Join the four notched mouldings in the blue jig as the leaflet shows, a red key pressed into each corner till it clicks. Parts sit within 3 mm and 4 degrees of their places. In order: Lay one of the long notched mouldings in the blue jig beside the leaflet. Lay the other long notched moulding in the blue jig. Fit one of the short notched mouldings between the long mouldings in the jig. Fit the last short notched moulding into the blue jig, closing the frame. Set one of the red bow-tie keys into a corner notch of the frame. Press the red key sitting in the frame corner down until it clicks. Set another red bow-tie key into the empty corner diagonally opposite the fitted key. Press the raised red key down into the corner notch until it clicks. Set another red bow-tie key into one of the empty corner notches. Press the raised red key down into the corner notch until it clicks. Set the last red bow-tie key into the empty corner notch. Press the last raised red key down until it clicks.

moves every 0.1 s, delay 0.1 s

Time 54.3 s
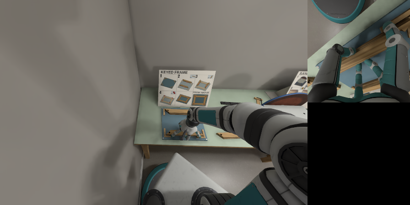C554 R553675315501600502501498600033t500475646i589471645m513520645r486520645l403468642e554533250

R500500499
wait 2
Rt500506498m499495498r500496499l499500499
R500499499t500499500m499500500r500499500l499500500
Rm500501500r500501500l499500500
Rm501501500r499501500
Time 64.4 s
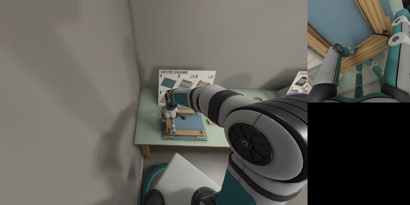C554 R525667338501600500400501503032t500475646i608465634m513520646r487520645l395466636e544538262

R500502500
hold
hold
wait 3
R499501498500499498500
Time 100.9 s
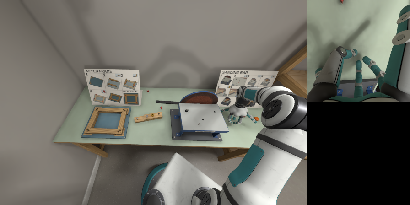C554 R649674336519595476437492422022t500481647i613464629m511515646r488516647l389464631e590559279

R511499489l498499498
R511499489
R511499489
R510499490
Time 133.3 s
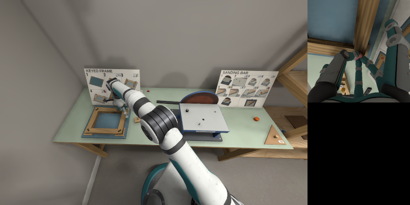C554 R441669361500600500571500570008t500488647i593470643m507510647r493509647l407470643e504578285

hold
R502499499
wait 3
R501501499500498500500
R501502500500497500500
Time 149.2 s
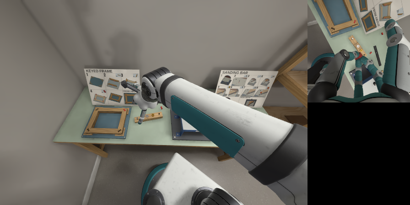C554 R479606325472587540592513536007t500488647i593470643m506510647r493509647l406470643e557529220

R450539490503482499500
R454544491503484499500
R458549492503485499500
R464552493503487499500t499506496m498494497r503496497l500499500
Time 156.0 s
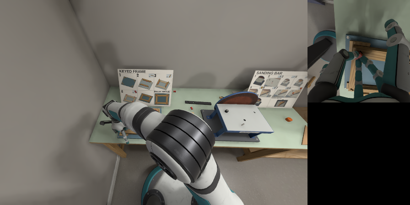C554 R447670319500600500572500569007t500488646i593470643m507509647r493509647l406469643e511550262

hold
hold
R501500500500499500500
R501501501501498500500
R501502501
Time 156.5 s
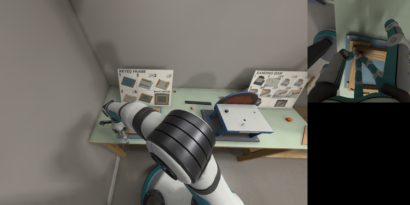C554 R447670319500600500572500570007t500488646i593470643m507509647r493509647l406469643e511550263

R501502500
R501503499t499506497m497494496
R501504499
R501503499
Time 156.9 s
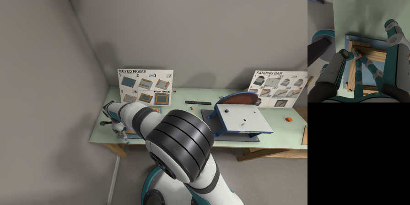C554 R447671319500600500571500570007t500488646i593470643m506509647r493509647l406469643e511551263

hold
R501501499t499506497m497494497r501497499
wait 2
R501500500t500503498m498497498r501498499
Rt500501500m500500499r500500499
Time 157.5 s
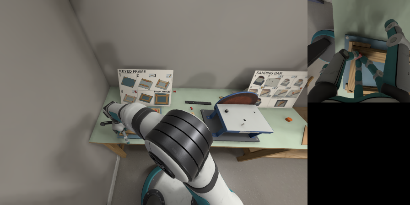C554 R447672319500600501571500570007t500487646i593470643m506509647r493509647l406469643e511551263

R501499499t500499500m500501500r500501500
Rm501501500r499501500
Rt500499500r499501500
Rt500499500m501501500
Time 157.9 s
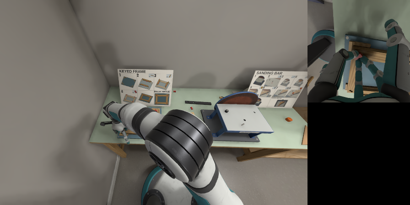C554 R447672319500600500571500570010t500486647i593470643m507511647r492510647l406469643e511551263

Rt500495500i501500499m503504500r497504500l499500499
Rt500492500i510497494m505506500r495506500l490497494
Rt500494500i512496493m504504500r497505500l488496492
Rt500498500i515495490m502502500l489496492
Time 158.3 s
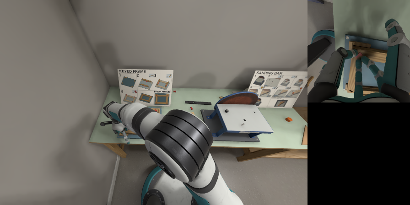C554 R447672319500600500571500570021t500480647i598468640m510515646r489514646l401468640e511551263

Rt500501500i511497492r500501500l491497493
Ri507498494l493498495
R501499500500500499500t500499500m501502500r499502500
R503495502502500497500t500495500i502499498m503505500r497504500l497499498
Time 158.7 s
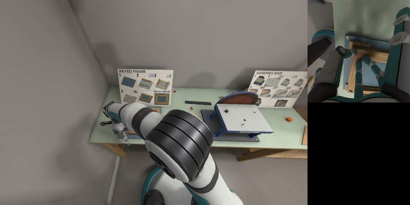C554 R447672319500600500571500570023t500480647i611464631m511516647r488516647l389464631e511551263

R505492504505500495500t500494500m504505500r496505500
R508493507507500494500
R510497508506500494500l498500498
R508500506504500496500
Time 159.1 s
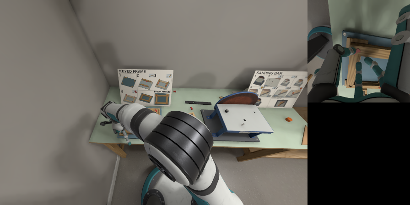C554 R450669322508599507571489570035t500474647i613463629m515520646r485521646l389464631e510550262

R504501503
R502504500l497499497
R501507500
R501508499
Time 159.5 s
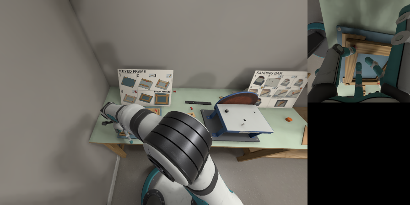C554 R451670323510599510571486569035t500475646i613463629m515521647r485521647l389464631e510551262

R502510500
R502511500t500497502l498499498
R503512501t500495503
Rt500494504l499499499
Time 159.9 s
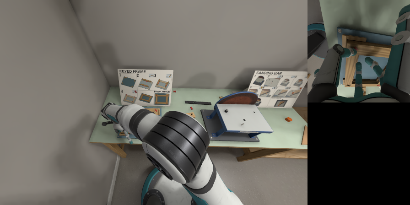C553 R450672323509599509571487570033t500479644i613463629m515521647r485521647l388464630e509552263

Rt500492505
Rt500491506
Rt500489506
R505507502t500492505m499499500r501499500
R508492503503501500500t500498503m497496500r503496500
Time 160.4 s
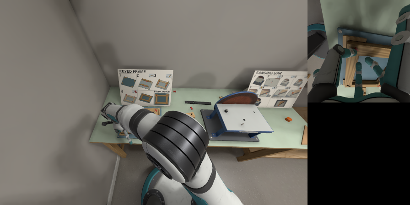C553 R450671324508599509571488570033t500479644i613463629m515521647r485521647l387463629e509552264

R514473504505501503500t500501502
R525458506510501508500t500506500m497496500r503496500
R537453508514502512500t500505498m498497499r502497499
R548462512517504515500t500501500m499499500r501499500
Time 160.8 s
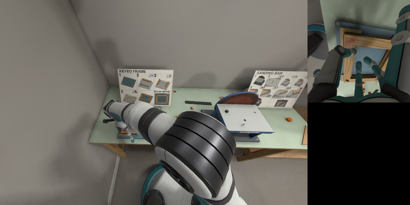C554 R458659325501598519573487567026t500480647i613463629m512517647r488517647l387463629e524539253

R555474516519505515500t500501500r501499500
R558484517517506512500
R559489517513507508500
R559492518508508503500
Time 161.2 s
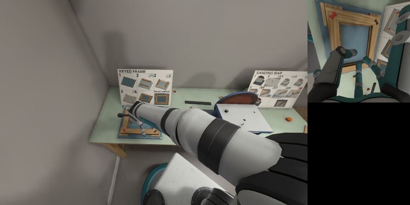C554 R480649333484589543580486558023t500481647i613463629m512516647r489516647l387463629e542531241

R559494519504509500500t500499500
R560496520501509498500
R561498520500509497500
R561499520500509497500
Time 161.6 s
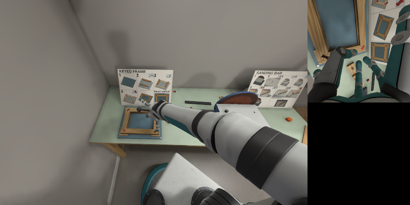C554 R506647341489586549587484547023t500480647i613463629m512516647r489516646l387463629e548530237

R560500520500509498500
R560501520500510498500
R560504519499510497500
R560506519497509497500
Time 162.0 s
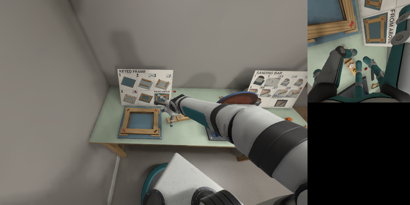C554 R531647350498587550592482535024t500480647i613463629m512516647r489516646l387463629e551530240

R560508520494509498500
R559512521490509498500
R558516521487508498500
R554520519487508499500
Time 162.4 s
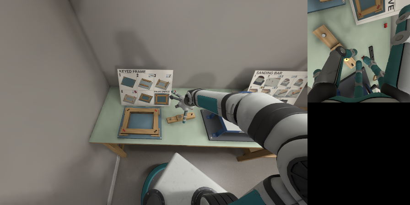C554 R557652358505591540595483525024t500480647i613463629m512516647r489516646l387463629e554534254

R549523516488507500500
R537522512491505500500
R525517508495503500500
R513510504498502500500
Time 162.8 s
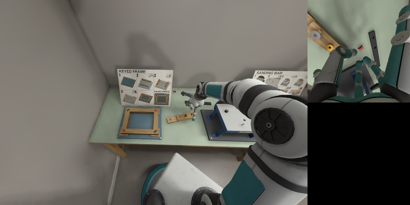C554 R575662364508597524597487519024t500480647i613463629m512516647r489516646l387463629e560541267

R506504501499501500500
R502501499
hold
hold
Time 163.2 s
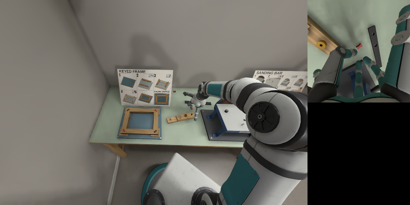C554 R578664365508597523598488518024t500480647i613463629m512516647r489516646l387463629e561542269

hold
hold
R499499498
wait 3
R502503504494500501500
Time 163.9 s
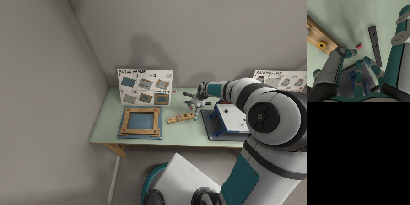C554 R578664365508597523598488518024t500480647i613463629m512516647r489516646l387463629e561542269

R503507509488500502500
R503512512484500503500
R503515510483500503500
R502518506484500503500
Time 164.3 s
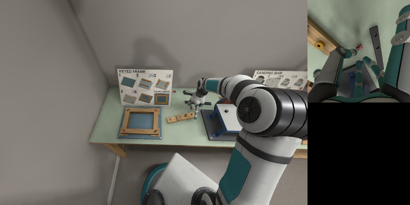C554 R578668368505600505598494520024t500480647i613463629m512516647r489516646l387463629e563551282

R501521503487500502500
R501520502493500501500
R501516500
R501509499500500500500
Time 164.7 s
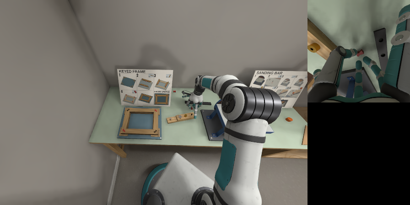C554 R579677369502599489598500520024t500480647i613463629m512516647r489516646l387463629e564560290

R500504499
R500502499
hold
hold
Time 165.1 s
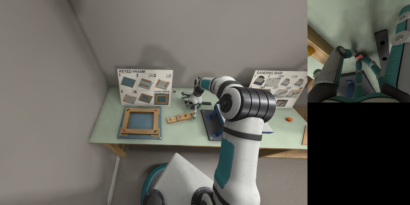C554 R579679369502599489598500520024t500480647i613463629m512516647r489516646l387463629e564561291

hold
R500499499
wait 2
R501499499t500503500m498497500r502497500
Rt500505500m497496500r503496500
Rt500505500m497496500r503496500
Rt500505500m497496500r503496500
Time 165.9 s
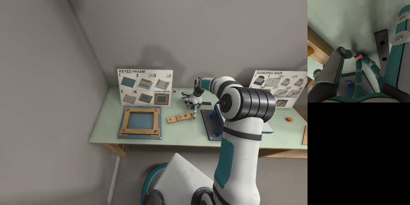C554 R579679370502599489598500520017t500484647i613463629m510514647r491513647l387463629e564561291

Rt500505500m497496500r503496500
Rt500505500m497495500r503495500
Rt500500499m496495500r502497500
R500499499t500503498i499500501m498497498r502497498l501501501
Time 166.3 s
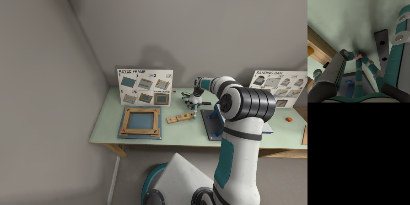C554 R579679370502599489598500520009t500488648i613463629m508510648r493510648l387463629e564561291

Rt500507496i495502505m497496496r503495496l504501503
Ri494502505r503496496l506502505
Rt500508497i494502505m497496497r503495497l506502505
R500497499t500507497i494502505l506502505
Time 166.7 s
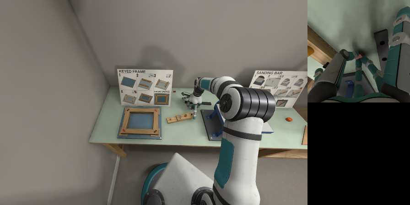C554 R579679370502599489598500520008t500488647i608465634m507510647r493510647l392465633e564561291

R500486499505500499500i494502505m497495497l506502505
R499471497511499498500i494502505l506502504
R492456491513493498500i497501502l506502504
R483449485512487497500l505502503
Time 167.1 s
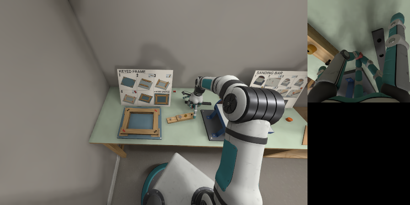C554 R579671369504600499598496522008t500488647i602467639m507510647r493510647l399467639e562551282

R476454481515482496500i501500499l505502503
R473464479518480495500
R472473477519479494500l504501502
R470480476519478493500
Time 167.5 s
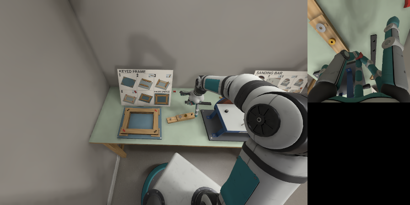C554 R569653363508597524588482544008t500488647i598468641m507510647r493510647l404469642e556536259

R467485475516477492500
R464489473512475491500
R463492472507473490500
R462495472502473490500
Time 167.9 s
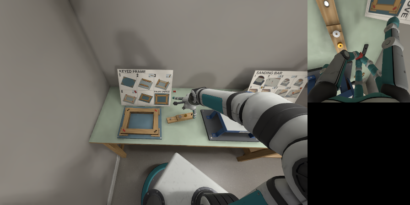C554 R554648353507588547564460566008t500488647i598468641m507510647r493510647l406469643e553530240

R462497473500472489500
R463499474498472489500
R464500474497472489500
R464501474495473490500
